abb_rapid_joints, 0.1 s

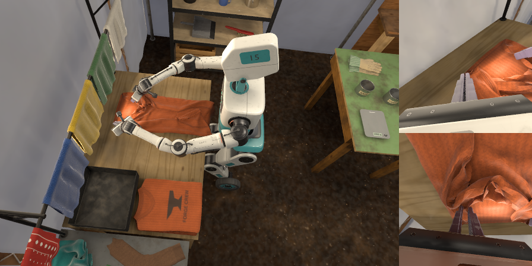R joints 79 4 -79 49 50 -78 66, 700 -94 819, 44 -16 -88, 34 94 0, 15. L joints 76 17 -76 42 -92 43 -20, 771 106 827, 57 -42 -71, -60 -80 0, 3. Torso joints 282. Base. Camera 264 866 2304, -1 -46 -89, -99 -9 6
T_ROB_R: MoveAbsJ [79.1,4.4,-79.4,49.1,49.9,-78.1,66.0], vmax, fine, tool0;
T_ROB_R: g_MoveTo 15.4;
T_ROB_L: MoveAbsJ [75.7,17.5,-76.2,41.8,-91.9,42.7,-20.1], vmax, fine, tool0;
T_ROB_L: g_MoveTo 2.8;
Set_torso [282.3];
Set_base [0.0,0.0,0.0];

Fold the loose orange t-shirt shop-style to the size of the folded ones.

T_ROB_R: MoveAbsJ [79.0,5.0,-79.3,50.0,49.9,-78.4,66.1], vmax, fine, tool0;
T_ROB_R: g_MoveTo 10.4;
T_ROB_L: MoveAbsJ [75.7,17.4,-76.3,41.7,-92.0,42.7,-20.0], vmax, fine, tool0;
T_ROB_L: g_MoveTo 0.0;
